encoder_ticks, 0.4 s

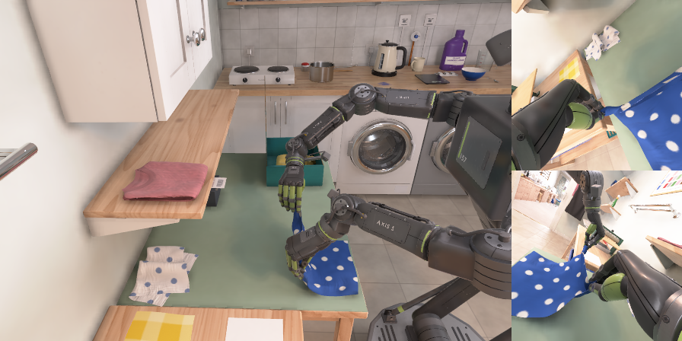R joints 93 24 -126 61 16 47 75, 578 -27 964, 1 51 -86, 17 85 50, 0, tips 15 40 124, 21 51 126, 4 48 125, -13 46 122, -28 49 109. L joints 88 45 -100 96 55 -60 64, 581 209 952, -1 1 -100, -100 -1 1, 0, tips 16 -43 124, 22 -53 127, 5 -43 124, -12 -47 122, -28 -49 110. Torso joints 458. Base. Camera 648 851 1625, 6 -86 -51, -100 -5 -3
3101,2322,611,2744,2234,2583,2903,0,15,40,124,21,51,126,4,48,125,-13,46,122,-28,49,109,3052,2564,915,3138,2670,1371,2771,0,16,-43,124,22,-53,127,5,-43,124,-12,-47,122,-28,-49,110,458,0,0,2048

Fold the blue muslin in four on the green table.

3101,2323,610,2747,2235,2578,2905,0,21,79,102,19,27,114,5,38,119,-13,47,122,-28,50,109,3052,2565,915,3140,2668,1371,2771,0,20,-80,102,19,-28,114,5,-36,119,-12,-47,122,-28,-50,109,458,0,0,2048
